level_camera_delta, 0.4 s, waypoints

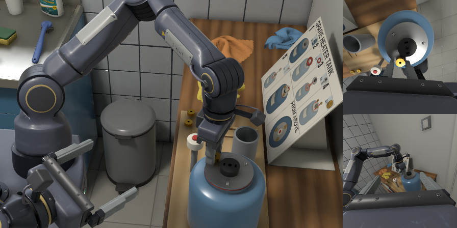R -97 600 538, 70 14 70, 67 21 -71, 110. L 114 794 766, 0 100 0, -46 0 -89, 30. Base. Camera 1773, 1 66 75, 100 -2 0

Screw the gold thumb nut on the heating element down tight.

R500500500500500500500 L499499497501441499470 B500500500
